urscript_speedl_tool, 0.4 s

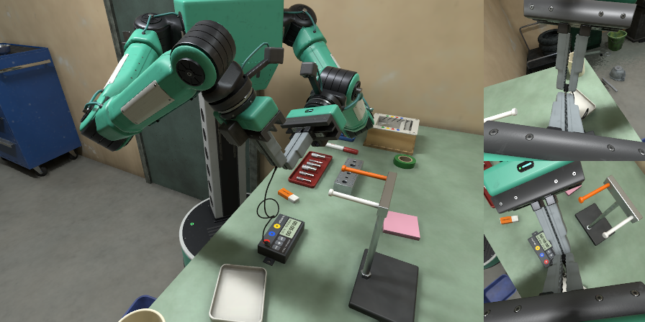R 51 258 444, 51 85 12, 57 -23 -79, 6. L 75 274 459, -55 42 -72, -63 35 69, 1. Camera 512, -2 51 86, 100 3 0

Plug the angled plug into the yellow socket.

speedl(in_tool([0.000, 0.000, 0.000, 0.00, 0.00, 0.00]), a=5) # right
rq_move(254) # right
speedl(in_tool([-0.001, 0.001, -0.001, 0.00, 0.01, -0.02]), a=5) # left
rq_move(159) # left
